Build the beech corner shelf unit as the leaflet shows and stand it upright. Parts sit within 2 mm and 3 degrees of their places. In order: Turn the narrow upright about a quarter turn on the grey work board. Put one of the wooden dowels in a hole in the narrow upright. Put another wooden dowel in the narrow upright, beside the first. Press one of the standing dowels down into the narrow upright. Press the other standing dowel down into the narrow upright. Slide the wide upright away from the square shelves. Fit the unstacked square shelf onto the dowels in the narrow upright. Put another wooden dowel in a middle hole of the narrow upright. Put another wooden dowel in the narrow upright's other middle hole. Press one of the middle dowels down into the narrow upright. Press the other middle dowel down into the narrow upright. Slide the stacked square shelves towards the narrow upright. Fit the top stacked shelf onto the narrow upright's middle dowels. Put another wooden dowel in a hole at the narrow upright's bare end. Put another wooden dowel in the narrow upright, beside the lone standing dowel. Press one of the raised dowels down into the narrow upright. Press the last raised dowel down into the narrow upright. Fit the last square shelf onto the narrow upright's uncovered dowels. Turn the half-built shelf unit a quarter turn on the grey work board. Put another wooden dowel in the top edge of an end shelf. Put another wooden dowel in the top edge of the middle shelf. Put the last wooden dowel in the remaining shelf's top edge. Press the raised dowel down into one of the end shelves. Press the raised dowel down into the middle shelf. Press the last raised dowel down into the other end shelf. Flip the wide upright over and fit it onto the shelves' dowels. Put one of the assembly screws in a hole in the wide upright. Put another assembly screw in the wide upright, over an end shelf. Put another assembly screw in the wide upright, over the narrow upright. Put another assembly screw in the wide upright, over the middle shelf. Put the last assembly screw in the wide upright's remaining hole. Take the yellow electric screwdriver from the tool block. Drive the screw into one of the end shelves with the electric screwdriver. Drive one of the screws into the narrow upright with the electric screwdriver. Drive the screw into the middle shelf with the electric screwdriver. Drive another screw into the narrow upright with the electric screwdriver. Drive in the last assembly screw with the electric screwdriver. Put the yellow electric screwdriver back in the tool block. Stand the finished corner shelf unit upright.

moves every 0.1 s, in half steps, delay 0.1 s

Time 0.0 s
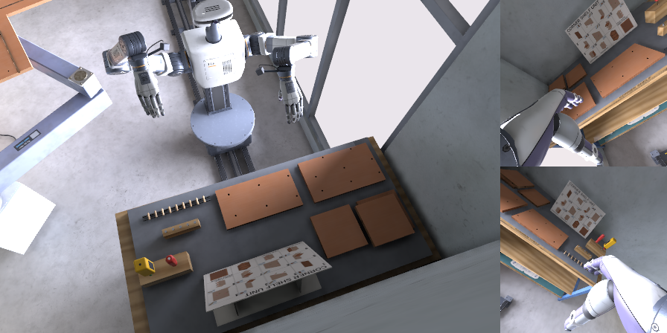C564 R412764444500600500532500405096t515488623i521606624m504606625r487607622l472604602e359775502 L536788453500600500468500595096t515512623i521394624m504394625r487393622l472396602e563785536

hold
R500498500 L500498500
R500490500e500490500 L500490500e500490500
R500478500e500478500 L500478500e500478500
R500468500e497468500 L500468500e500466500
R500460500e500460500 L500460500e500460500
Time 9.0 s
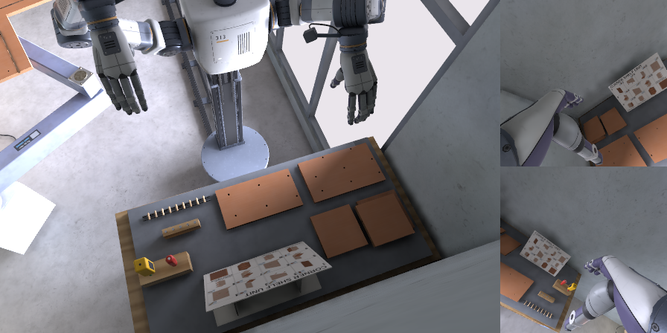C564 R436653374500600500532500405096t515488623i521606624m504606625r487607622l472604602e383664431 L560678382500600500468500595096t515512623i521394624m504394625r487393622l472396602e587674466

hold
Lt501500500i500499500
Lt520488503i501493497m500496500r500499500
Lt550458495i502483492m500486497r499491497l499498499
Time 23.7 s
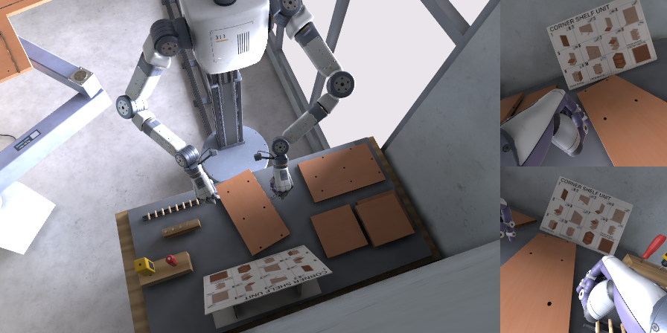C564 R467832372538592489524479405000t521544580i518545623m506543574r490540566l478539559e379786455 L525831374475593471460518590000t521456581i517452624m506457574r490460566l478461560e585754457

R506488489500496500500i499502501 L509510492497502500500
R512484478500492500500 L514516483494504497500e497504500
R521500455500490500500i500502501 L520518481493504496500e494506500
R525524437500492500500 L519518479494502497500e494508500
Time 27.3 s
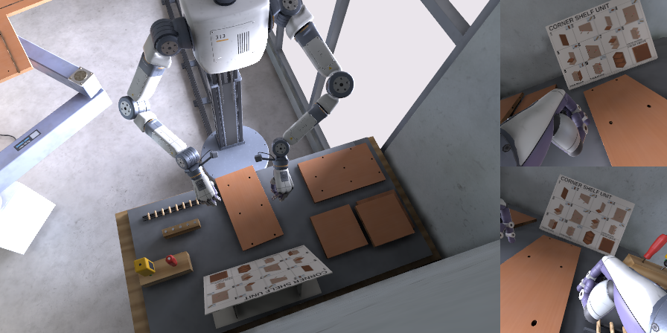C564 R468833369538592489524479405000t521544580i518548624m506543574r490540566l478539559e383787452 L525834372475592470461518590000t521456581i518453624m506457574r490460566l478461560e583755456

R507512482499498499500 L504510490499502499500
R503504494 L503504497
R499500501
hold
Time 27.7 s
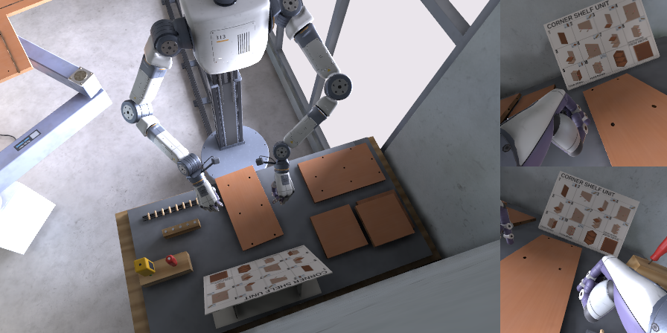C564 R469836366538592490525479406000t521544580i518548624m506543574r490540566l478539559e384787451 L526836370476592470462519590000t521456581i518453624m506457574r490460566l478461560e583756456

R500502500 L500502500
R501516499 L500516500
R503530500 L499532499
R503536503 L494538500e482520498
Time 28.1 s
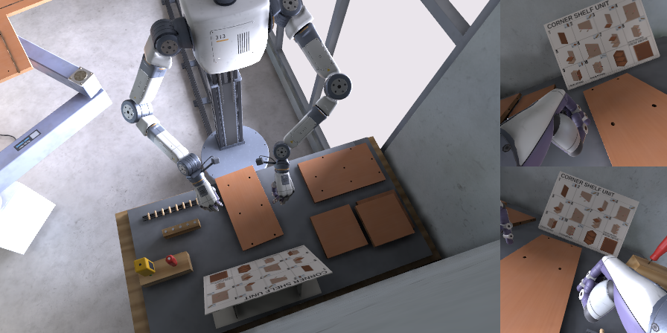C564 R469838366538592489525479406000t521544580i518548624m506543574r490540566l478539559e386788451 L526838371476592470461519590000t521456581i518453624m506457574r490460566l478461560e581758456

R506532503 L492532497
R511520506 L487518496
R515508510 L482506495
R505500526 L481500510500498500500
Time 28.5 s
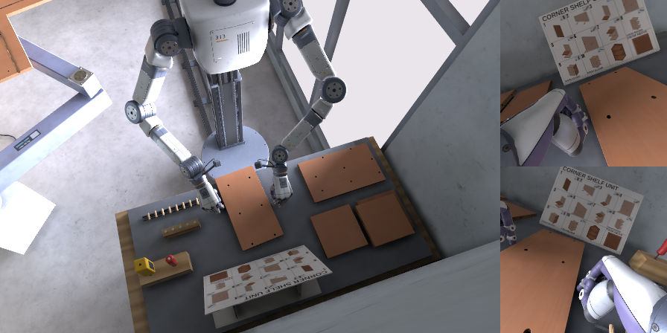C564 R471843367538592490525479406000t521544580i518548624m506543574r490540566l478539559e388790453 L524843370476592470462519590000t521456581i518453624m506457574r490460566l478461560e578761455

R491498537500502500500e484500529 L481498527501498501500i499499500
R481494532500502500500i500498499 L493494527
R478486518500502500500 L507486516501500501500i500502499
R483468503 L513468504e524472499
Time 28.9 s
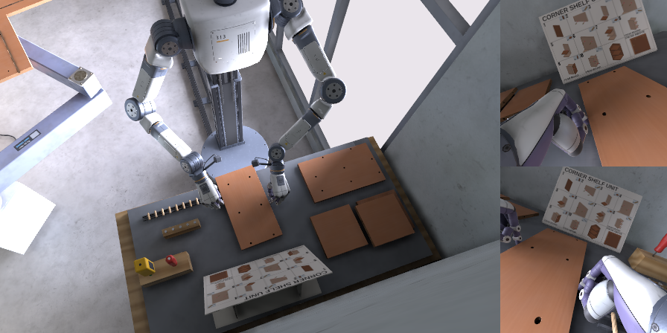C564 R469842372538592489524479405000t521544580i518547624m506543574r490540566l478539559e385790457 L523842374476592470460519590000t521456581i517454624m506457574r490460566l478461560e580761457

R490452498 L511452500
R496450496 L507450499i500498501
R497460500 L503460500i500498501
R499478501 L501478501
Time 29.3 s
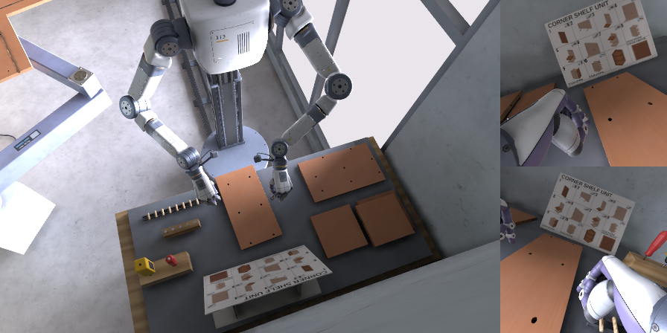C564 R467833372538592489524479405000t521544580i518545624m506543574r490540566l478539559e381787456 L525833374476592470460518590000t521456581i518454624m506457574r490460566l478461560e584755457

hold
hold
hold
hold
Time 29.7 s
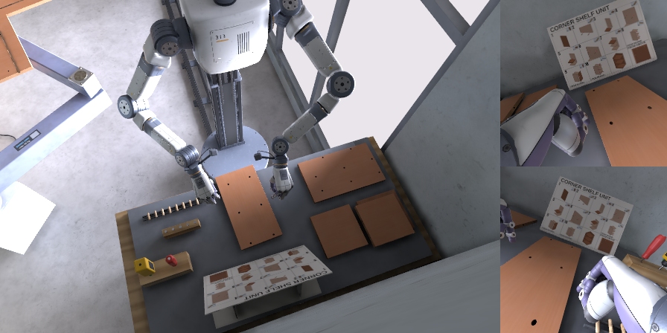C564 R467831372538592489524479405000t521544580i518545624m506543574r490540566l478539559e380787456 L525831374476592471460518590000t521456581i518453624m506457574r490460566l478461560e585754457

R501500499 L503500500
R507500499 L507500502 B500500497
R518500499500498500500 L517500506501498501500 B500500492
R527500499500494500500 L525500509501494501500e514492509 B500500487
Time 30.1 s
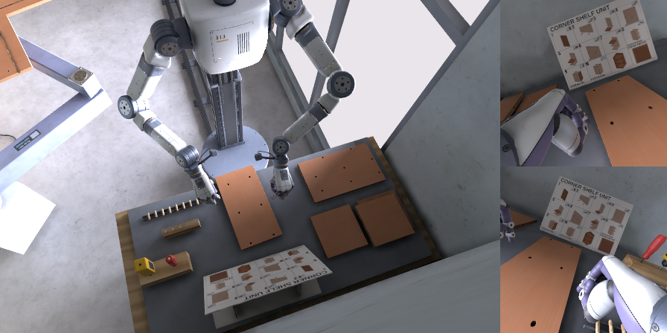C564 R467832372538592489523479405000t521544580i518545624m506543574r490540566l478539559e381787456 L525832374475592471461518590000t521456581i518453624m506457574r490460566l478461560e585754457

R533500499500492500500 L531500512500492500500 B500500483
R534500498500492500500 L531500512500494500500 B500500482
R531500498500494500500 L531502512500494500500 B500500483
R523500498500496500500 L525500509 B500500487
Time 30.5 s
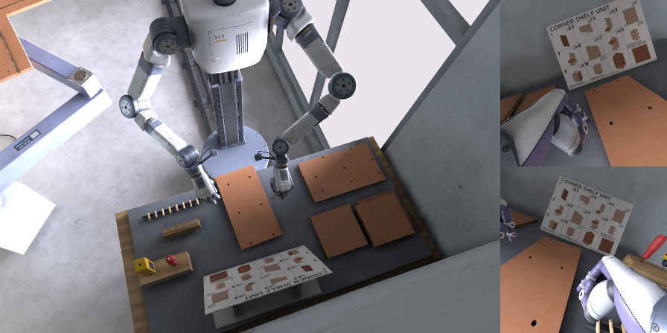C564 R467832372538592489524479405000t521544580i518545624m506543574r490540566l478539559e382788457 L525832374475592471460518590000t521456581i518453624m506457574r490460566l478461560e586753454

R514500500 L514500506500496500500 B500500492
hold
L500500500
R500500500
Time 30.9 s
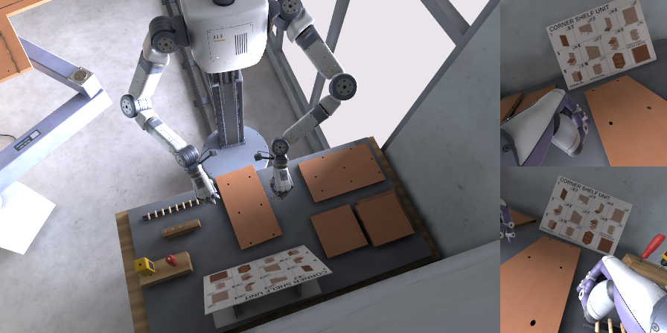C564 R466832372538592489523479405000t521544580i518545624m506543574r490540566l478539559e382789458 L525832374475592471460518590000t521456581i518453624m506457574r490460566l478461560e586753454

hold
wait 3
R500498500e499506499 L500498500e503502500
Re496514496 Le507506499
Re492520494 Le510510499
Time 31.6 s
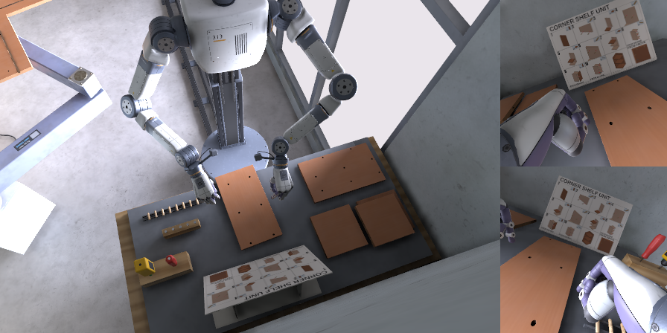C564 R467831372538592489523479405000t521544580i518545624m506543574r490540566l478539559e382790458 L525831374475592471460518590000t521456581i518453624m506457574r490460566l478461560e587754454

Re492526491 Le510514499
Re492528491 Le511516500
Re492530491 Le510516499
Re492528491 Le510514499
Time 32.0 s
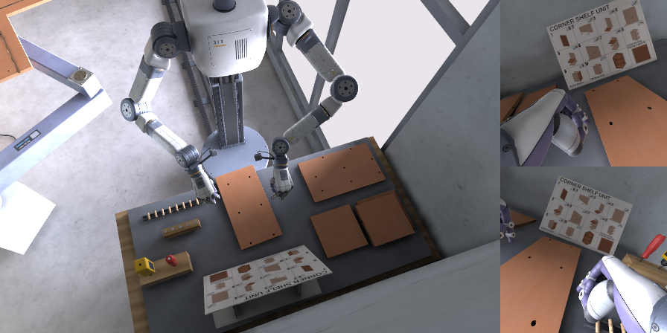C564 R467831372538592489523479405000t521544580i518545624m506543574r490540566l478539559e380796456 L525832374475592471460518590000t521456581i518453624m506457574r490460566l478461560e589757453

R500500500e494526491 Le509514497
Re496520493 L500502500e507512499
R500502500 Le504506499
hold
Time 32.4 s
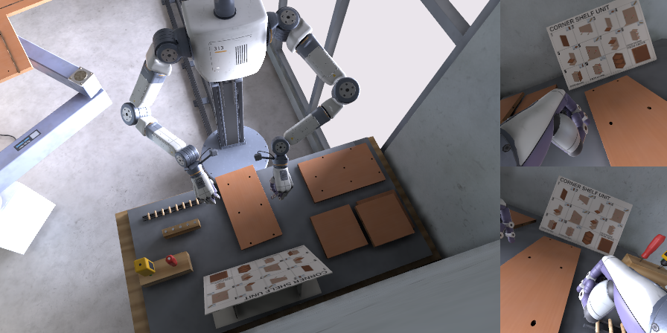C564 R467831372538592488523479405000t521544580i518545624m506543574r490540566l478539559e379800454 L525832374475592471460518590000t521456581i518453624m506457574r490460566l478461560e591760453

hold
R500500500
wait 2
Rt500501501i499504501
Rt500500513i498517505
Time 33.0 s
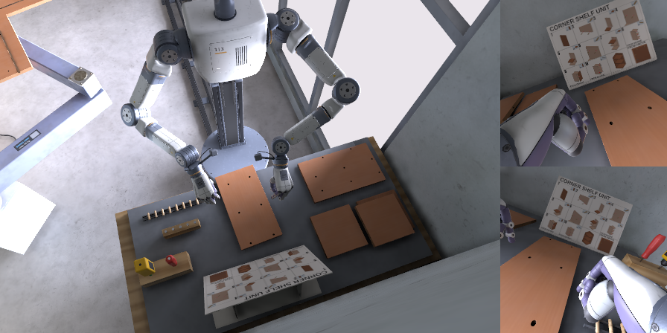C564 R466831372538592489523479405000t521544580i518545624m506543574r490540566l478539559e379800454 L525832374475592471460518590000t521456581i518453624m506457574r490460566l478461560e591759453

Rt497485536i497538505
Rt495458543i497551501
Rt494446529i499546496l501500500
Rt497461511
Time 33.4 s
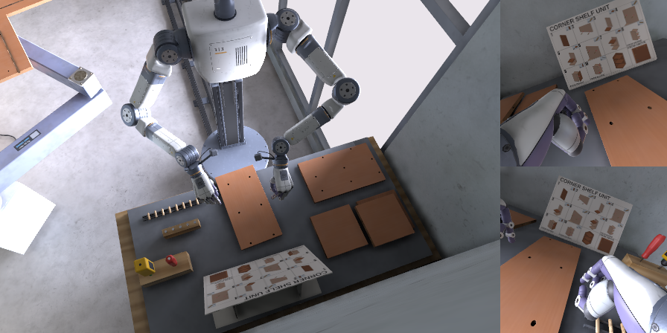C564 R467832372538592489523479405029t517521621i514587628m506543574r490540566l478539559e379800454 L525832374475592471460518590000t521456581i518453624m506457574r490460566l478461560e591760453

Rt499479499
Rt500492498
hold
R499494501496504501500t499512501i500489502 L507490499499502499500
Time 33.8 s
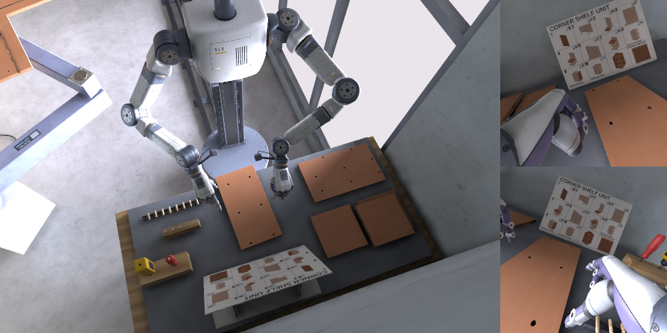C564 R467832372538592489523479405070t515489624i515606624m506543574r490540566l479539559e379800454 L525832374475592471460518590000t521456581i518453624m506457574r490460566l478461560e591760453

R494478506486510505500t500515501 L520472497494508497500
R490472510473520512500t500514499i500488501e532538553 L544464494487514493500
R486482511459530518500t500509494i500489493e559558587 L572476491480524486500
R483498514452538522500t500510487i500489489e582566610 L591492493476530481500
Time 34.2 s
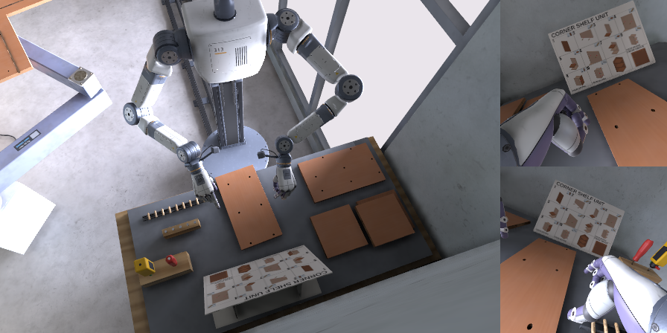C564 R464828372531591473515467407049t515504624i515593626m506543574r490540566l479539559e385807465 L531827373477592467468525591000t521456581i518453624m506457574r490460566l478461560e597756458

R481502512452542519500t501510484i501488483 L596500490475532483500
R481504512454544516500t501509487i501490487 L592502489475532483500
R480506511457544513500t501512493i501490493e592528583 L591502487475530483500
R486506508467542504500t501510497i502490498e562514541 L579508484479526484500
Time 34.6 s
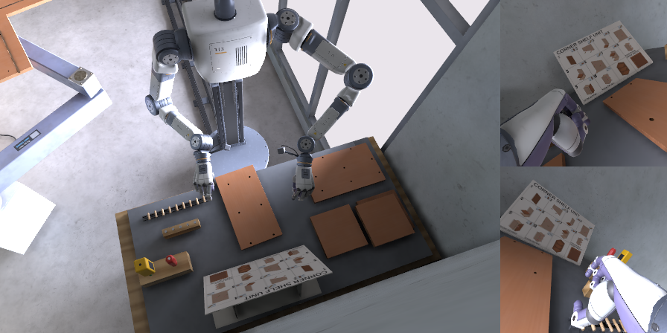C564 R459827374507579439495439421029t516516608i516577608m506543574r490540566l479539559e404817486 L550826370480588456493543590000t521456581i518453624m506457574r490460566l478461560e605757472

R491502506482540487500t501512499i501488500e540508503 L563516476485520490500
R492500500492538477500i501495500e531506486 L549520467487516493500
R493502498496538473500i500495500e529506478 L544522465487514493500
R492502500496546465500i500497500e534506467 L540528461490510493500
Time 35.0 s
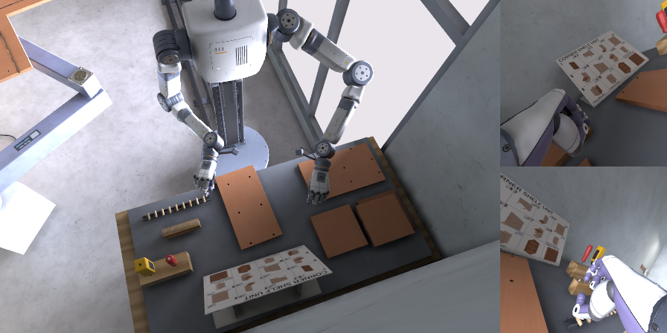C564 R457827374495571430468432434011t517529606i517566608m506543574r490540566l479539559e411818485 L563829365480584450510553584000t521456581i518453624m506457574r490460566l478461560e604768478

R489500503496560453500t499494500i500498500e542506451 L530536454496504496500
R486498503495568446500t500498499i501495498m500500498r500500498l500501499e548502437 L520534461e442580495
R486500500495572443500t500499500i500499500m500501500r500500499l500501500e560500439 L509520478500498500500e465544498
R484500501497574442500t501504499i501497499m500500499r500500499l500501499e584498457 Le489514500
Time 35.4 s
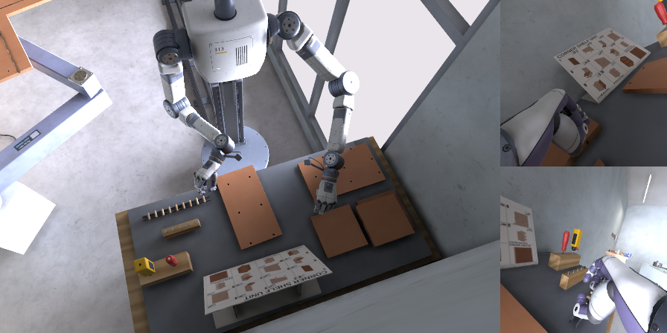C564 R454827375489571431424449460011t517527606i518562607m506543573r490540565l479539559e421819474 L569836357481583448514554583000t521456581i518453624m506457574r490460566l478461560e594784479

R486500503497576439500t501503501i500501501m500500501r500500501l500500501e583494456
R487512504497572442500t500501500i500498500e553488446
R487534501498564449500t500504499i500496499m500500498r500500498l500500499e524488444
R487554498498548463500t500501500i500501500m500500501r500500501l501500500e510492465
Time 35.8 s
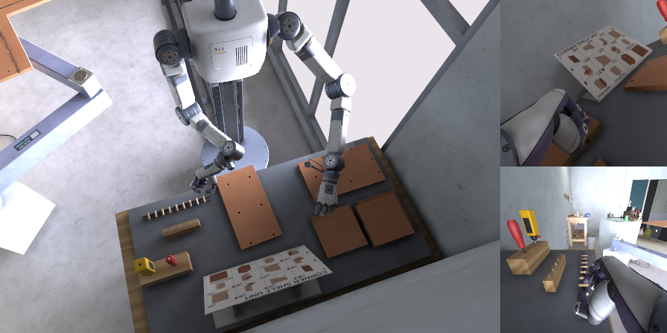C564 R451829375485575435401487508007t518530606i518562607m506543574r490540566l478539559e432817465 L570836357481583448513555583000t521456581i518453624m506457574r490460566l478461560e594784479

R493566498499524482500r500500501e504498490
R499556501500506494500e500500506
R500530503501500499500l500500501
hold
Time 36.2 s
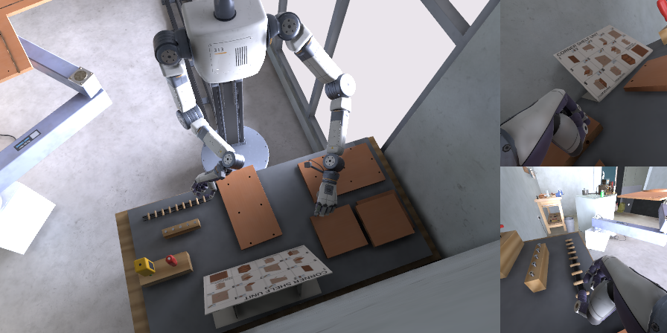C564 R450841375485576437403500524007t518531606i518563608m506543575r490540566l479539559e433817464 L569836357481583448513555583000t521456581i518453624m506457574r490460566l478461560e594784478

hold
hold
hold
R500510500
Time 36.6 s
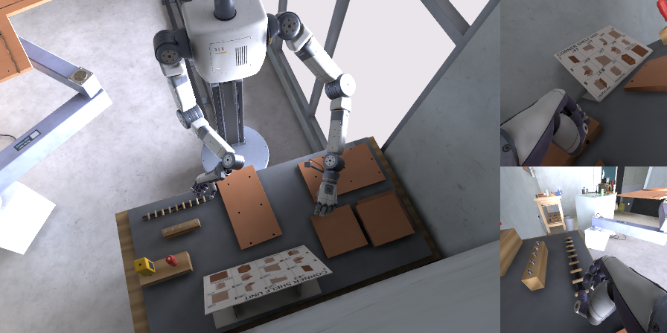C564 R450841375485577438403500524007t518531606i518563608m506543575r490540567l479539560e433817464 L569836357481583448513555583000t521456581i518453624m506457574r490460566l478461560e594784479

R501520501
R501522501
R500516500
hold
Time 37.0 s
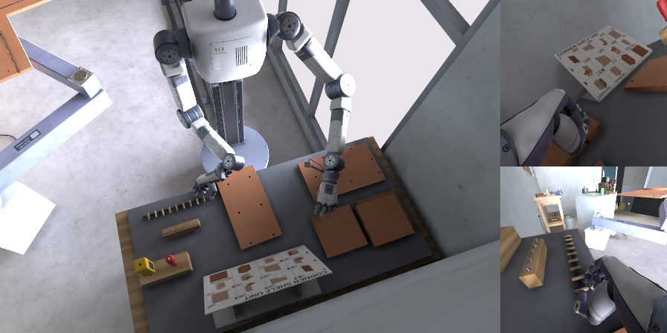C564 R450845375485577438403500524007t518531606i518563608m506543575r490540567l479539560e433817465 L569836357481583448513555583000t521456581i518453624m506457574r490460566l478461560e594784479

hold
hold
Rt500505500i500495500
hold
hold
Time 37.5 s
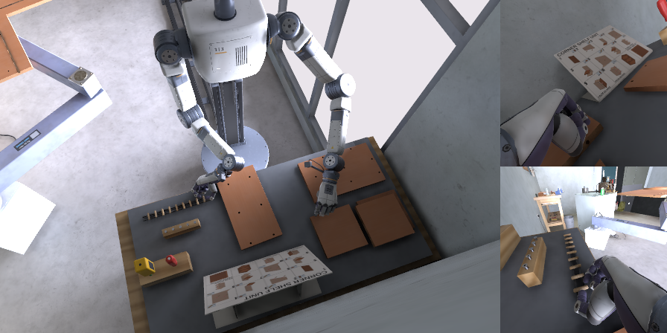C564 R450845375485577438403500524004t518533606i518561608m506543575r490540567l479539560e433817465 L569836357481583448513555583000t521456581i518453624m506457574r490460566l478461560e594784479

Ri501495500
Ri501495500
Rt500496500
Rt500497500i500499500
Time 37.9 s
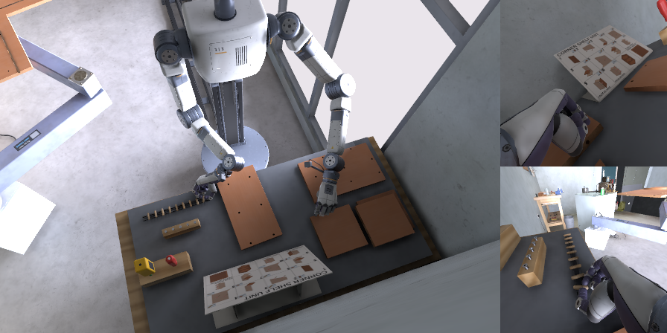C564 R450845375485577438403500524000t518536606i519555608m506543575r490540567l479539560e433817465 L569836357481583448513555583000t521456581i518453624m506457574r490460566l478461560e594784479

Rt500500499i500499499m500500498r500500498l500500498
R500496500t500503499i500499499m500500497r500500497l500500497
R500488500m500500497
R500478500t500504501i500497501m500500501r500500501l500500501
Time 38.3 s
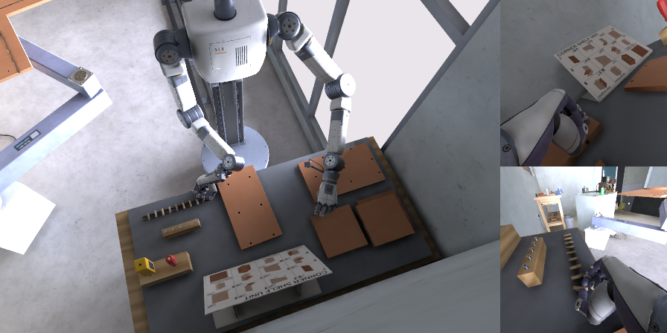C564 R450845375485577438403500524000t518535606i519554607m506543572r490540564l479539558e433817465 L569836357481583448513555583000t521456581i518453624m506457574r490460566l478461560e594784479

R500470500t500501500i500499500
R500458500t500501499i500498499m500500499r500501499l501500500
R501442499t500503498i501496497r500500497l500501498e497498486
R513436493500488511500i501497498m500500497e490496476
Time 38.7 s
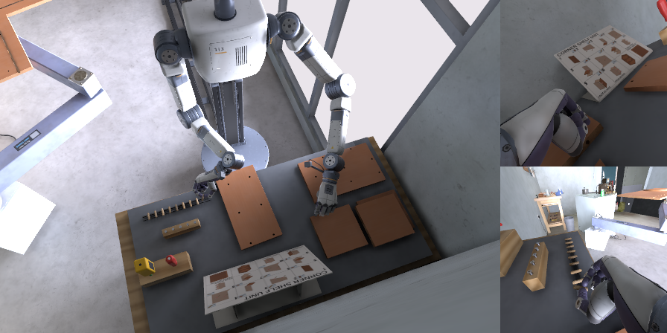C564 R450837375485577438403500524000t518535606i519554608m506543572r490541564l479539558e433816463 L569836357481583448513555583000t521456581i518453624m506457574r490460566l478461560e594784478

R533442482502466528500m500500497r500500497l500500498
R551456470504446544500
R563480464505434554500t500503499m500501498l501500498
R568496461505428557500
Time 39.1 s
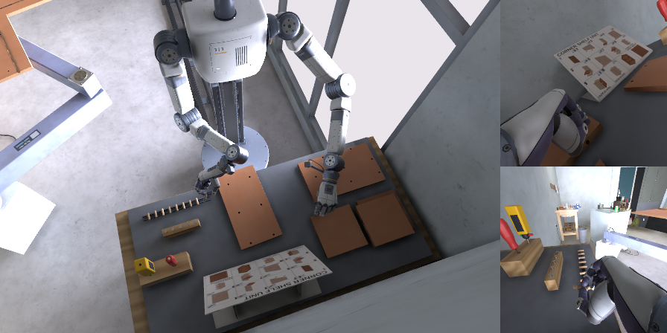C564 R458826371486574435403478496000t518536606i519554608m506543569r490540561l479540556e429815456 L569836357481583448513555583000t521456581i518453624m506457574r490460566l478461560e594784478

R568502464505428557500e454488464
R570502463505426557500e451484458
R568502461505428557500e451480458
R568502461505428557500e454476455
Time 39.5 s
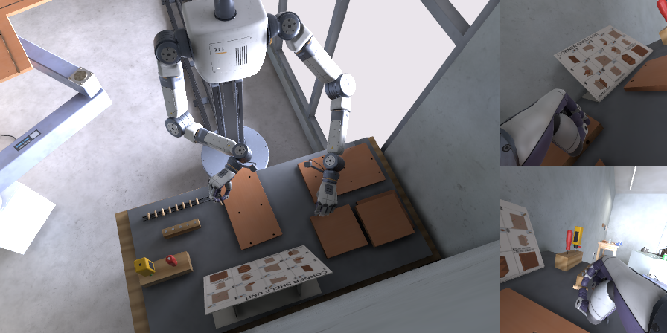C564 R472826363490571431434443451000t518536606i519554608m506544568r491541561l479540555e420812448 L569836357481583448513555583000t521456581i518453624m506457574r490460566l478461560e594784478

R568502461505428557500e453470451
R568502461506428558500e457466444
R571500462503430558500e467460440
R577500459499430562500e478454435
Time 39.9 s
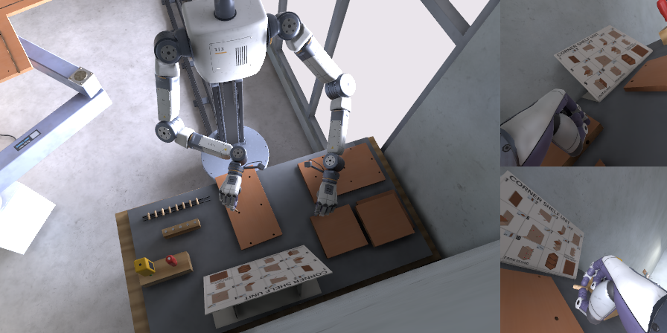C564 R487826356495570429493429430000t518536606i519554608m506544568r491541561l479540555e412805437 L569836357481583448513555583000t521456581i518453624m506457574r490460566l478461560e594784478

R578500457498432564500e493448432
R578502457496434565500e501442429
R578500457495434564500e511432425
R580500456496434565500
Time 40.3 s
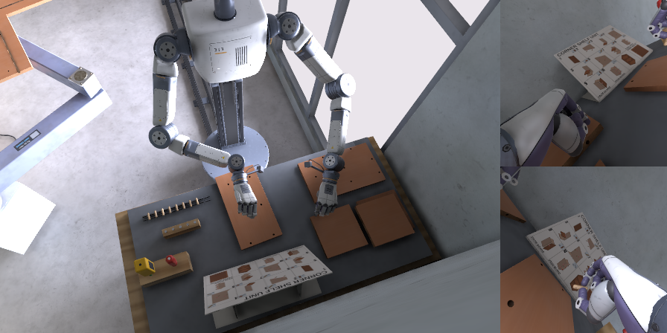C564 R503827347497566425556439444000t518536606i519554608m506544568r491541561l479540555e413793422 L569836357481583448513555583000t521456581i518453624m506457574r490460566l478461560e594784478

R580500456498432564500
R580506459498434564500
R576516460498438561500
R558530468498452547500
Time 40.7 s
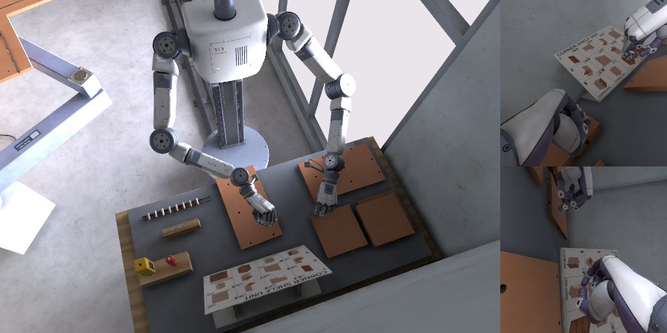C564 R520828339503563422595475483000t518536606i519554608m506544568r491541561l479540555e425773407 L569836357481583448513555583000t521456581i518453624m506457574r490460566l478461560e594784478

R527548482
R507550496
R497528503
hold
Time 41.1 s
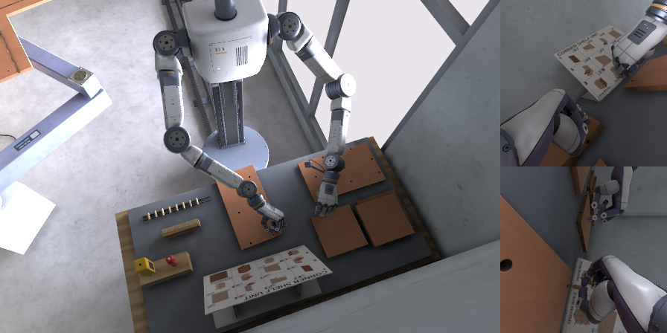C564 R525837335505563422599489498000t518536606i519554608m506544568r491541561l479540555e433773407 L569836357481583448513555583000t521456581i518453624m506457574r490460566l478461560e594784478

R500500500500500500500
hold
hold
hold
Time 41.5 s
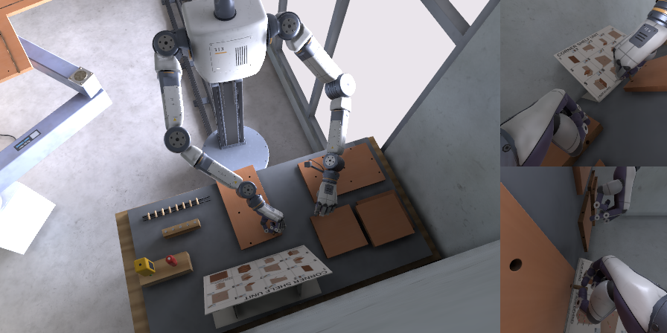C564 R525837335505563422599489498000t518536606i519554608m506544568r491541561l479540555e433773407 L569836357481583448513555583000t521456581i518453624m506457574r490460566l478461560e594784479

R500502500496500504500
R501506501494500508500
R501510501496500507500
R501508499
